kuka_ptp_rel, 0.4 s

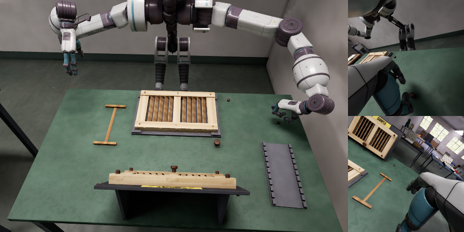R joints 32 70 37 134 77 -100 30, 501 -459 279, 0 0 -100, 100 0 0, 119, tips 21 -14 152, 30 130 154, 6 130 155. L joints 127 67 -111 64 128 -104 -134, 630 620 43, -3 -4 -100, 64 77 -5, 14, tips 24 -34 133, 26 -82 135, 9 -54 93. Torso joints 376. Base. Camera 1493 80 1055, -64 -3 -76, -4 100 0

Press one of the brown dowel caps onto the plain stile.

R: PTP_REL {A1 0.01, A2 0.04, A3 -0.06, A4 -0.01, A5 0.00, A6 0.04, A7 0.03}
L: PTP_REL {A1 0.25, A2 0.00, A3 -0.59, A4 0.19, A5 -0.01, A6 0.54, A7 -0.06}
L: GRIP(13.8)
